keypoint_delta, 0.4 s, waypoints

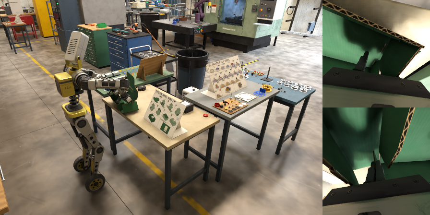R -307 1071 1994, 33 90 29, -65 0 76, 3. L -460 1086 2176, 26 94 21, -59 -1 81, 44. Base. Camera 1120, 0 48 88, 100 0 0

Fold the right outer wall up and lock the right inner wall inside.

R501503500504500495498500501 L479494514516500497504499479
